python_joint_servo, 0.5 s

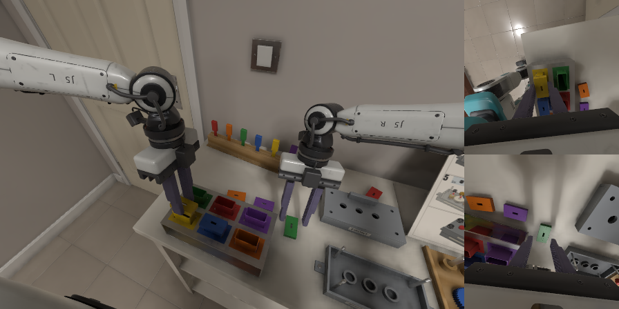R joints 101 13 -118 79 -56 78 -128, 426 -60 53, -32 1 -95, 5 -100 -3, 46. L joints 121 50 -122 120 -67 75 -37, 350 202 120, -15 -7 -99, 98 -11 -14, 31. Torso joints 390. Base. Camera 149 23 504, 70 21 -69, 28 -96 0
right.servo_j([1.769, 0.230, -2.060, 1.377, -0.982, 1.357, -2.242])
right.gripper.move(0.046)
left.servo_j([2.105, 0.874, -2.136, 2.089, -1.164, 1.301, -0.640])
left.gripper.move(0.031)
torso.move(0.390)
base.move(0.000, 0.000, 0.000)

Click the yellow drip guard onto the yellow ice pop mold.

right.servo_j([1.731, 0.222, -2.077, 1.343, -0.976, 1.338, -2.177])
left.servo_j([2.101, 0.877, -2.135, 2.091, -1.159, 1.301, -0.640])
left.gripper.move(0.022)
base.move(0.000, 0.000, -0.001)
